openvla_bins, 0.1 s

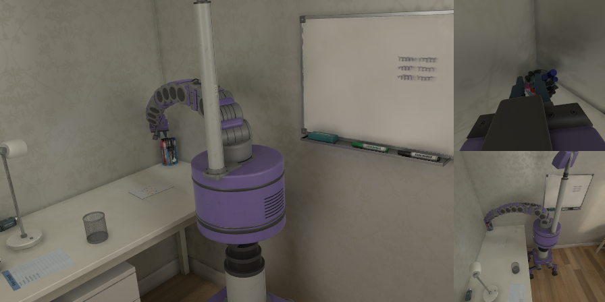R -355 -90 2363, 3 43 90, 100 -10 1, 24. Base. Camera 1582, -7 -94 -33

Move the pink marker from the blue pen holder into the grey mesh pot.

128 128 129 128 128 128 65 128 128 128
